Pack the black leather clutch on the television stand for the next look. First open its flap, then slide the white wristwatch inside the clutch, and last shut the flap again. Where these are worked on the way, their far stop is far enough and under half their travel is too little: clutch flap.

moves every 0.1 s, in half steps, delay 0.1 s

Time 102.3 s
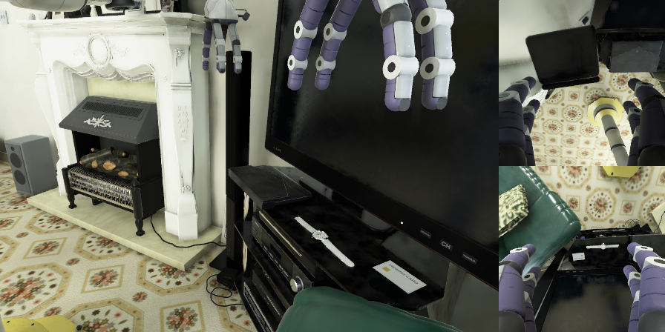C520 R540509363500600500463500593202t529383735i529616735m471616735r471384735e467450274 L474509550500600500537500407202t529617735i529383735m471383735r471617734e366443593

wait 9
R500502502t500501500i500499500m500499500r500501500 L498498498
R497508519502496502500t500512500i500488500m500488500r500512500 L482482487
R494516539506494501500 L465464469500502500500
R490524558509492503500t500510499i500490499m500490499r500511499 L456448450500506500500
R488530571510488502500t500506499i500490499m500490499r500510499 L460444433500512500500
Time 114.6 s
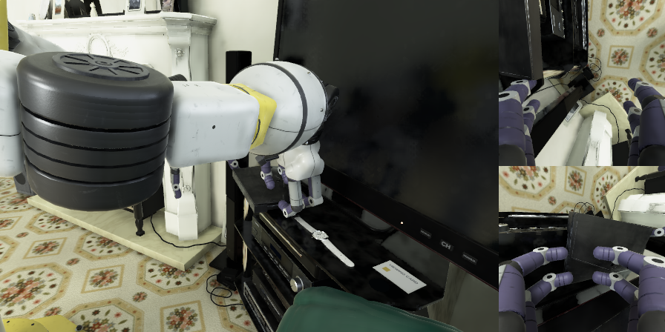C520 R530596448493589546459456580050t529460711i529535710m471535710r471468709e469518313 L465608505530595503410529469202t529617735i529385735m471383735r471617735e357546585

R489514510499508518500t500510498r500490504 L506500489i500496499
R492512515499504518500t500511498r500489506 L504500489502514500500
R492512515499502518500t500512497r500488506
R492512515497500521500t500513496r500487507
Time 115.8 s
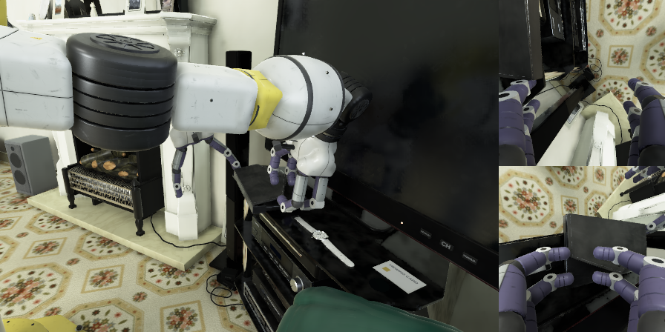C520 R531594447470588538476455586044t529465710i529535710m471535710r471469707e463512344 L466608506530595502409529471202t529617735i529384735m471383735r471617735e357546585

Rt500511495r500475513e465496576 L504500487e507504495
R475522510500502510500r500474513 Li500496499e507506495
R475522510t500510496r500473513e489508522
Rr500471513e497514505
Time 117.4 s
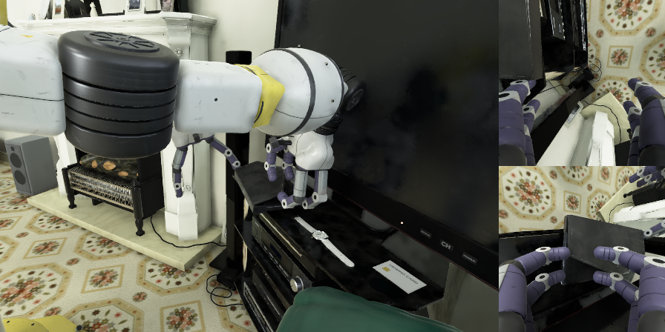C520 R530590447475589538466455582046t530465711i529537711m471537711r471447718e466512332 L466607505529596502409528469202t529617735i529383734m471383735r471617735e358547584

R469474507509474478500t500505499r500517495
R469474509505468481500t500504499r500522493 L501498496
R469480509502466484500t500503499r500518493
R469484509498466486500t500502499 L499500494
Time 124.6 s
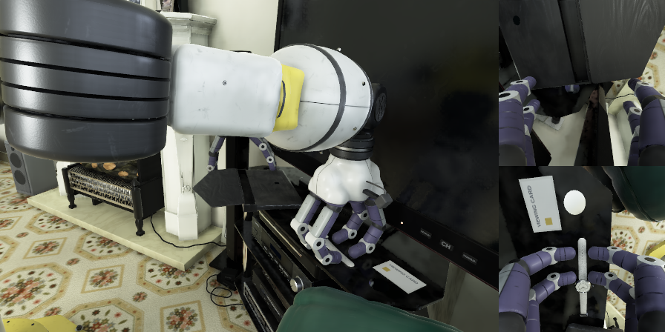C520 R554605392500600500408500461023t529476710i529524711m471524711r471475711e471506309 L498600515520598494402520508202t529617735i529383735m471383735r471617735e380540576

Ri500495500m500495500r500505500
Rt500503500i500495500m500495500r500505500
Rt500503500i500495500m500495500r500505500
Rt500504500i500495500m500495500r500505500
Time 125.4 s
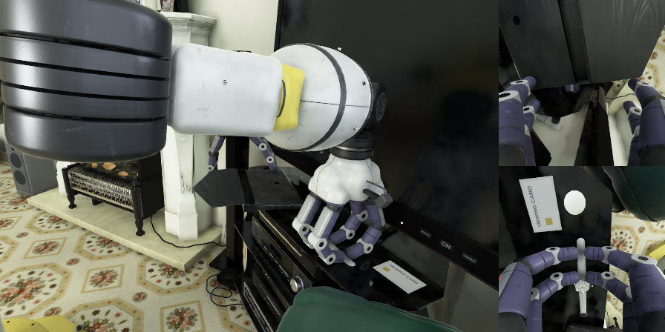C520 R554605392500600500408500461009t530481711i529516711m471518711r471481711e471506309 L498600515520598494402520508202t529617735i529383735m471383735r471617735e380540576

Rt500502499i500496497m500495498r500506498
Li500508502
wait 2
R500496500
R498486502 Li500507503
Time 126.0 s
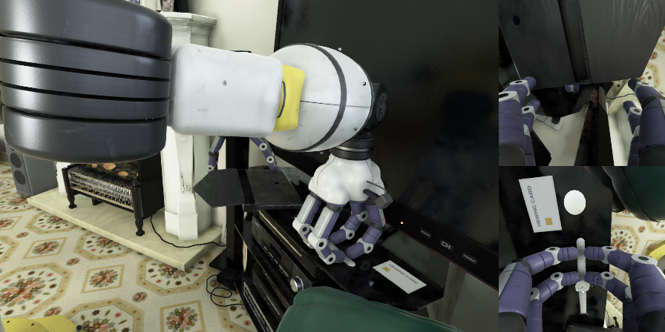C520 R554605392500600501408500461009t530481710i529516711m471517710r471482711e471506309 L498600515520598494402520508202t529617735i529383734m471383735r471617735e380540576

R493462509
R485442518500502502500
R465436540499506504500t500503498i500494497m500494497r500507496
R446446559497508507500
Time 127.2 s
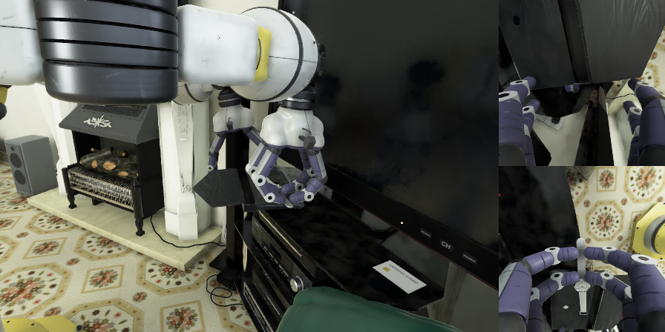C520 R523587424492600499403492477009t530481710i529516711m471517711r471482711e470498325 L498600515520598494402520508202t529617735i529383734m471383735r471617735e380540576

R433506581499510508500
R435510580499510508500
R441516578501508506500
R450518574501506504500
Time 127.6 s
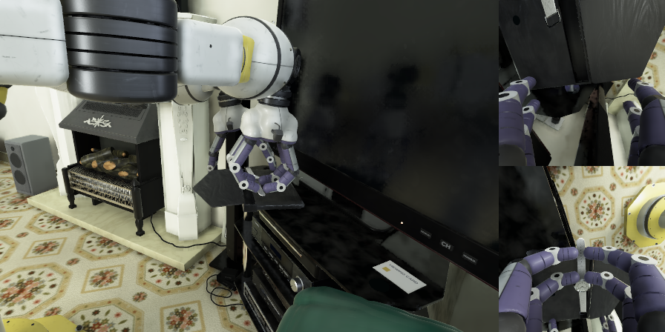C520 R508588442486599498402486485009t530481710i529516711m471517711r471482711e466500339 L498600515520598494402520508202t529617735i529383734m471383735r471617735e380540576

R466520558 Li500507503
R482520539502502500500
R495512519
R499504506502500500500
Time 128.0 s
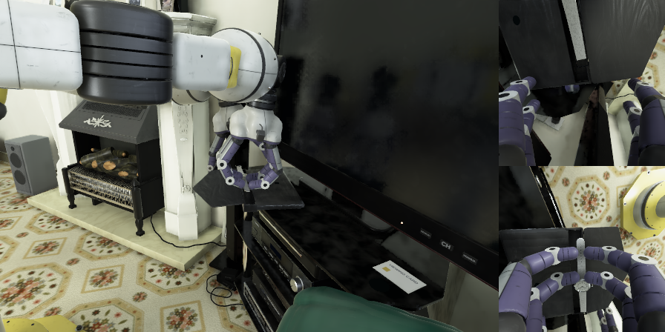C520 R500592455484599498402484488009t530481710i529516711m471517711r471482711e462502351 L498600515520598494402520508202t529617735i529383735m471383735r471617735e380540576

hold
hold
R503512493t500506497i500491496m500490495r500512493
R504520489500498500500t500509495i500485492m500485491r500517490
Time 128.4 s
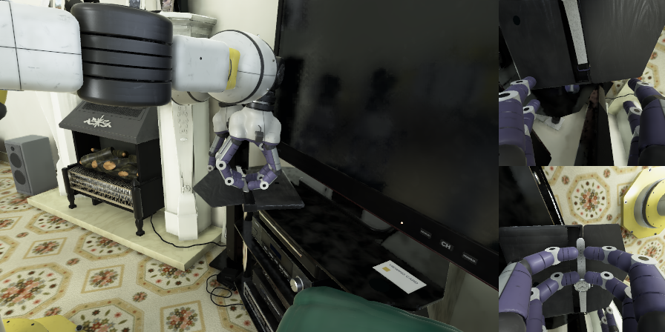C520 R500592456484599498402484488009t530481710i529516711m471517711r471482711e461503351 L498600515520598494402520508202t529617735i529383735m471383735r471617735e380540576

R503522491t500510494i500483491m500483490r500519488
R502518498
R500512500
R500508500t500508496i500487494m500487493r500515492
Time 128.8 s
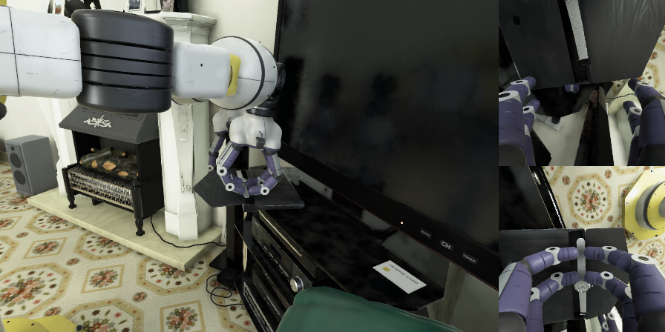C520 R500596454484599498402484487009t530481710i529516711m471517711r471482711e462505350 L498600515520598494402520508202t529617735i529383735m471383735r471617735e380540576

Rt500503499i500495498m500495498r500505498
Rt500499500i500501500m500501500r500499500
Rt500496500i500503500m500503500r500497500
Rt500494500i500506500m500506500r500494500
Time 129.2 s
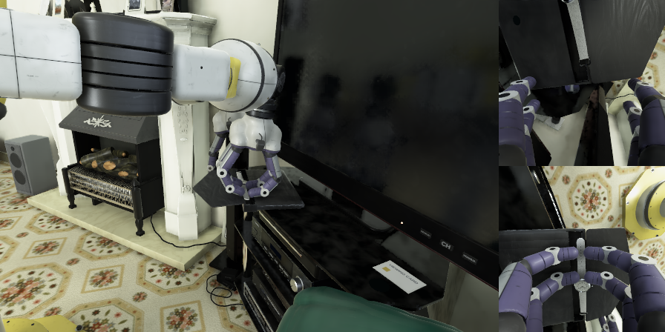C520 R500597454484599499402484488009t530481711i529516711m471517711r471482711e462505350 L498600515520598494402520508202t529617735i529383735m471383735r471617735e380540576

Rt500494500i500509500m500508500r500493500
Rt500497500
Rm500503500
Ri500501500r500500499
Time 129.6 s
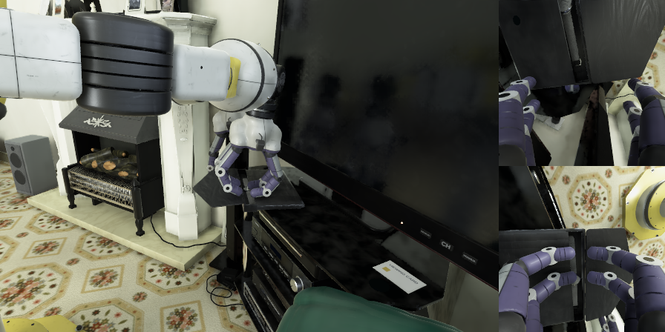C520 R500597454485599498402484488024t530475711i529524711m471525711r471475711e462505350 L498600515520598494402520508202t529617735i529383735m471383735r471617735e380540576

hold
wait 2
R488478500501500496500t500492500i500508500m500508500r500491500
R471458498500500490500
R455454495503500479500
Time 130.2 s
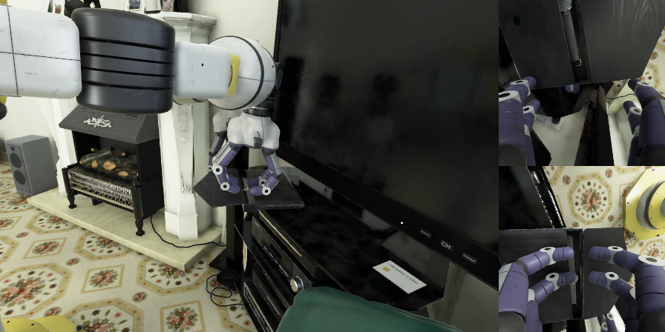C520 R499594454487599499402487488034t530470711i529529711m471529711r471471710e462504348 L498600515520598494402521508202t529617735i529383735m471383735r471617735e380540576

R444470492504500473500
R440484489504500471500
R440492493502498471500e509462468
R440502493502498471500
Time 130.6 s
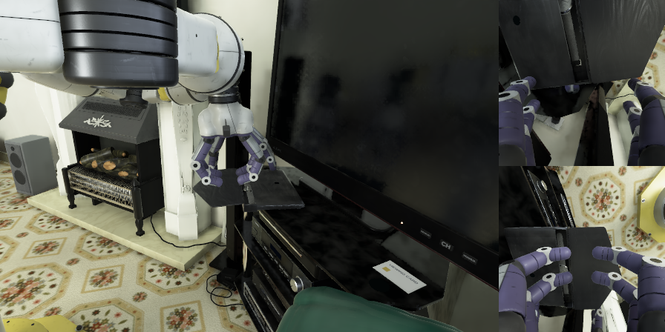C520 R488588453510599502401510488041t530466711i529533711m471533711r471466710e467496335 L498600515520598494402520508202t529617735i529383735m471383735r471617735e380540576

R442504492504500471500
R444510492504500473500 Li500508502
R448514494502500473500
R448522494502500471500
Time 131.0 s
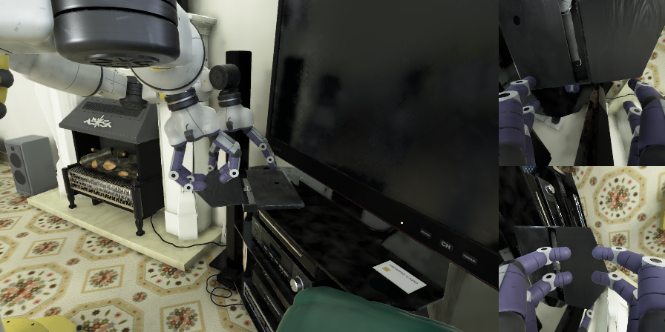C520 R477589451534594505407534489041t530466711i529533711m471533711r471466710e468489332 L498600515520598494402520508202t529617735i529383734m471383735r471617735e380540576

R451528495501500469500
R463538495502500471500
R471550498500500476500
R490552500501498482500e488520538 Li500507503
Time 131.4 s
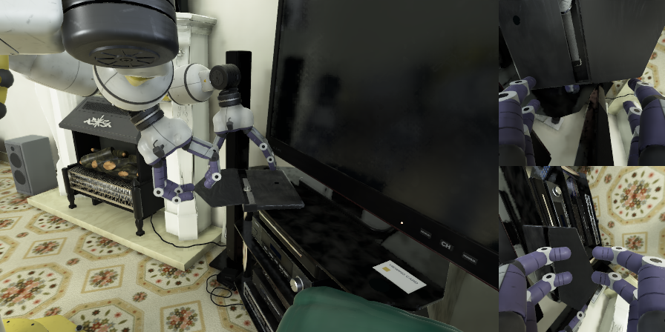C520 R468596450555583508417556490041t530466711i529533711m471533711r471466710e466489339 L498600515520598494402520508202t529617735i529383734m471383735r471617735e380540576

R509544503500498490500
R529526504499500496500
R543508504
R541492504499500504500
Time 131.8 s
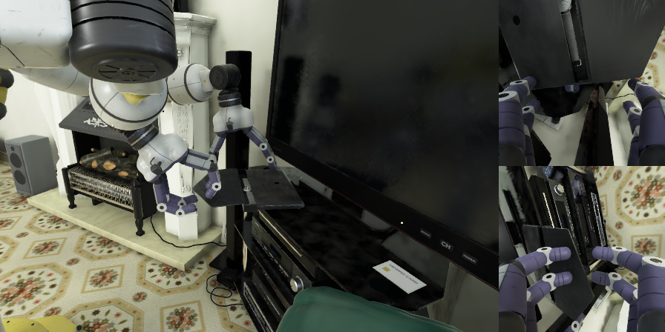C520 R472603451562578508423563491041t530466711i529533711m471533711r471466710e464493345 L498600515520598494402520508202t529617735i529383734m471383735r471617735e380540576

R531480503499498506500t500505500i500495500m500495500r500505500
R521464503500498510500
R514454502500500516500t500505500i500494500m500500499r500505500e508468473 Li500507503
R518446501499500522500t500503500i500494500r500505500e509466466
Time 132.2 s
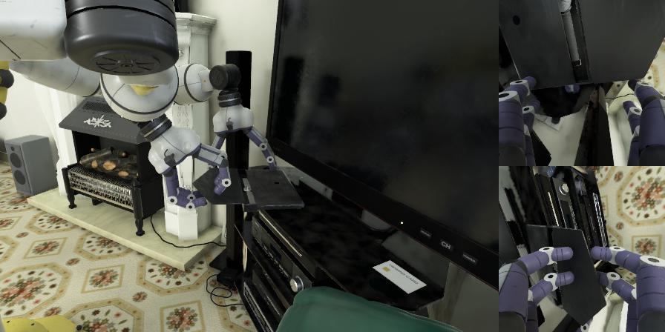C520 R478598451557582507419558489033t530471711i529529711m471530711r471470710e466490341 L498600515520598494402520508202t529617735i529383734m471383735r471617735e380540576

R525442504498500525500t500507500i500490500m500502500r500509500
R531448503496500529500t500509500i500500499r500510500
R539452504497500533500t500498499i500498498m500496499r500501499 L498508498
R545458505497500533500t500498497i500495495m500491496r500502496 L498492498
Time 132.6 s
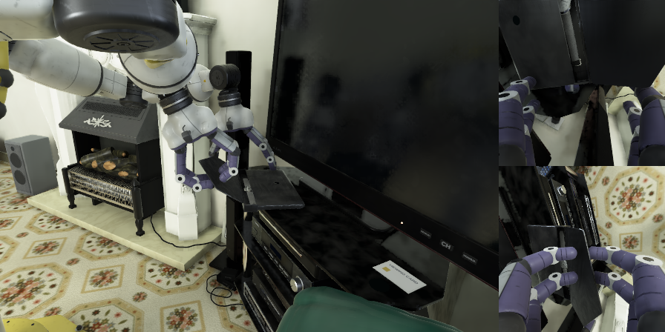C520 R482587452540591505409540488019t530479711i529524711m471532711r471480710e467484334 L498600515520598494402520508202t529617735i529383735m471383735r471617735e380540576

R553464506497500533500t500502496i500487493m500485494r500507494 L494474501
R552474508497500531500t500507496i500486493m500486494r500511494 L481462511501492504500
R550482507496502527500 L467460523500486500500i500497499
R539490506497502521500t500507499i500490498m500491498r500509498 L450466528499484496500i500494498
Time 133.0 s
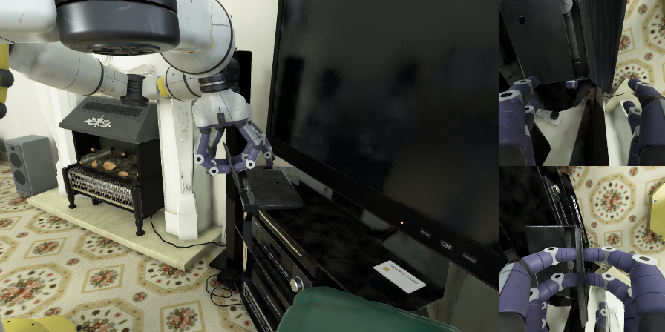C520 R492580453515599502402515487006t529481706i529513704m471517704r471486705e467486334 L495594517519598496402519504202t529617735i529389737m471383735r471617735e380538577

R531494505498500514500t500507499i500491498m500493499r500509498 L439472525499482494500
R517498504501500506500t500507499i500491498m500493499r500510497 L456482515499488496500
Rt500507498i500491497m500492498r500510496
R502502498r500510495 L500502498499500504500i500499499
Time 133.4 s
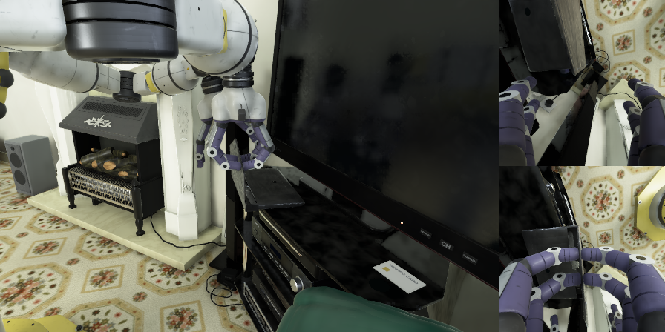C520 R497579454503600501401504488000t529485707i529510705m471514705r471489706e466489338 L485588521524597498403524494202t529617735i529384735m471383735r471617735e369535585

Ri500490495m500491496
L496500501
R498494498 L473494506500494500500
R498480498 L443488513499488496500
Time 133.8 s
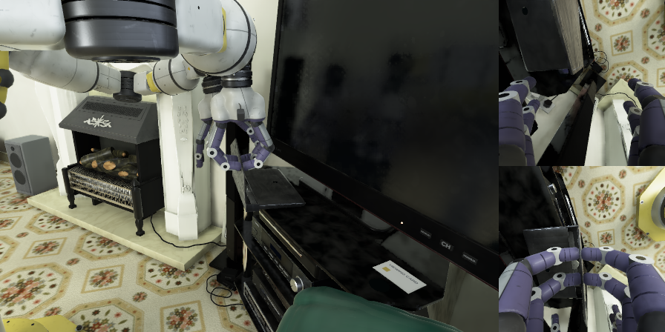C520 R497578454505600501401505487000t529485708i529510706m471513706r471489707e466489338 L484588521523597498403522493202t529617735i529383734m471383735r471617735e369535584

R504460499500500500500 L429486515499484494500e430492535
R512446502 L429490513499484494500
R521442503 L436498506497486496500
R525440504 L443498498498488498500
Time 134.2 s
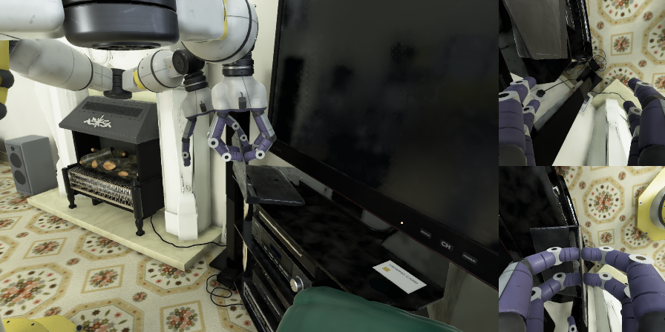C520 R499570454505600501401505487000t529485708i529510706m471513706r471489707e466485338 L470586524528596501406528481202t529617735i529383734m471383735r471617735e356533591

R527444504 L455500495498490500500
R527454504 L469504495498494500500
R521468503 L485504496
R514478502
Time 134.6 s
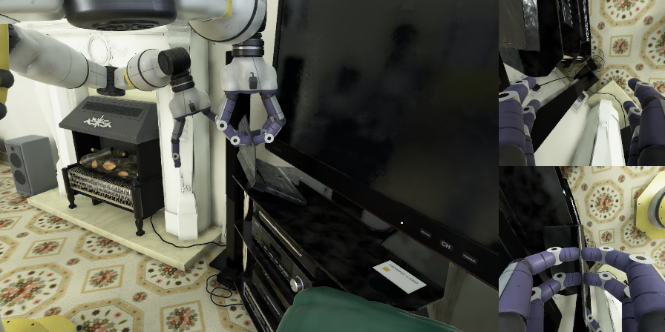C520 R504559454504600501401504487000t529485708i529510706m471513706r471489707e465479341 L461586523530595502408530475202t529617735i529383734m471383735r471617735e347530595

R510490502
R504496501 L500500500500500502500
hold
hold
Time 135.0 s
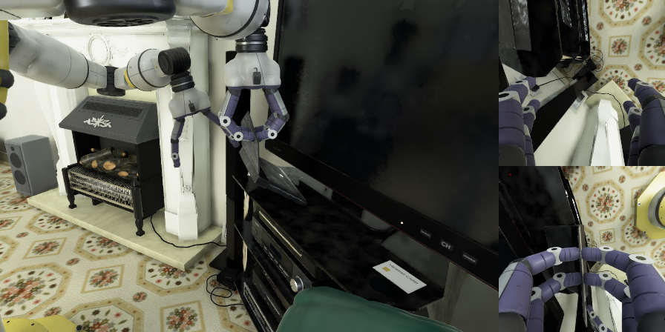C520 R506557455505600501401505487000t529485708i529510706m471513706r471489707e464478342 L461586523529596502408529475202t529617735i529383734m471383735r471617735e347530595

R496508499500496498500
R492518499500492498500
R490534500500488500500
R490544498500484502500r500511494
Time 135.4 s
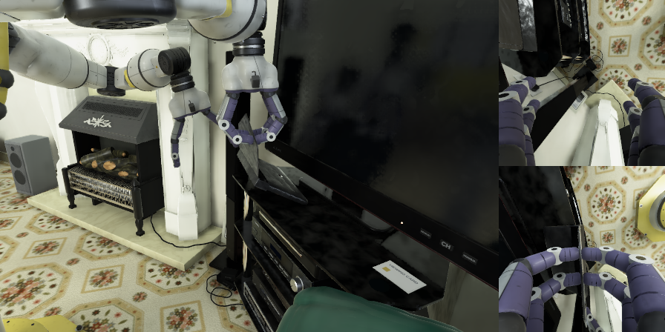C520 R505560455506600501402506483000t529485708i529510706m471513706r471489707e465479341 L461586523529596502408528475202t529617735i529383734m471383735r471617735e348530595

R491552495500482502500t500505497
R493554495500484500500
R495550497500488500500
R496548499500490500500
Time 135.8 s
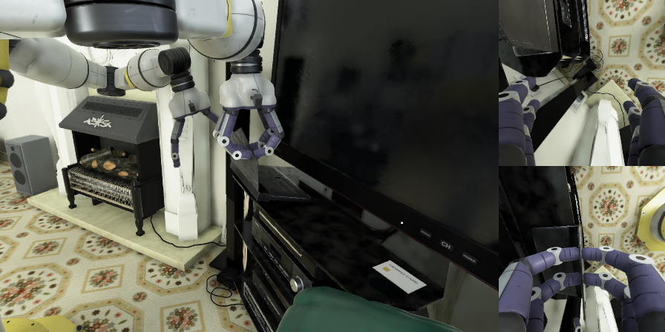C520 R503571454505600502404505472000t530485708i529510706m471513706r471489707e466485339 L461586523529596502408528475202t529617735i529383734m471383735r471617735e348530595

R498538498
R498530498502498498500t500504498i500492496m500494497r500508495
R509516503503500493500t500501499i500497499m500498499r500503499
R521508507504500487500t500499500i500501500m500501500r500499500
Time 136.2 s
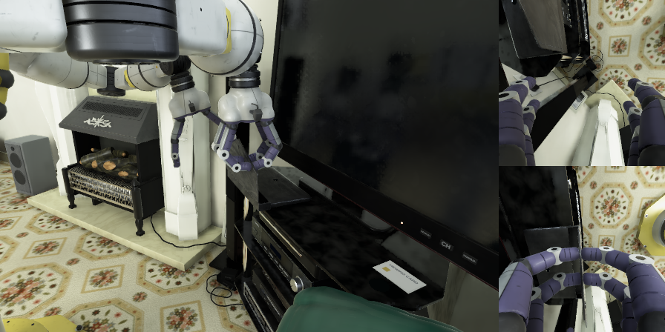C520 R503578454506600502405507468000t530485708i529510706m471513706r471489707e466489338 L461586523529596502408529475202t529617735i529383734m471383735r471617735e348530595

R532510509t500497500i500503500m500503500r500497500
R536508511501500496500t500495500i500505500m500505500r500495500
R543506514t500482503i500522503m500520503r500480502
R541502514t500483504i500522504m500520504r500480503
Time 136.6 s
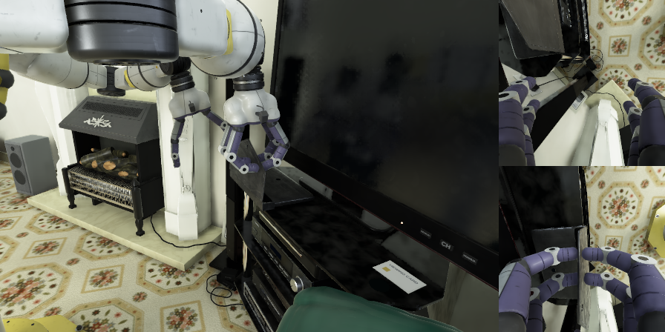C520 R510580456511599504406512468009t529480708i529514706m471518706r471484707e466489340 L461586523529596502407528475202t529617735i529383734m471383735r471617735e348531595

R541502514t500489503i500516503
R543508514m500504502
R539514514r500498501
R534518513t500500499
